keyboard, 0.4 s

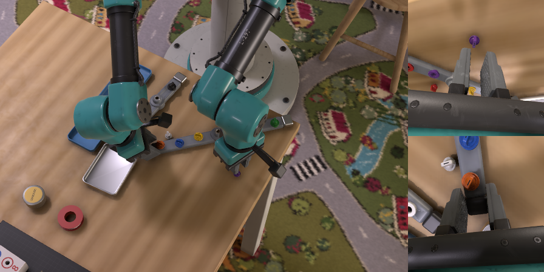R -97 1279 705, 48 87 12, 25 0 -97, 27. L 98 1238 648, 0 100 0, -79 0 -61, 17. Camera 1301, 2 87 50, 100 -2 0

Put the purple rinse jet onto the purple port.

R> x27 L> d4 f25 s1 q1
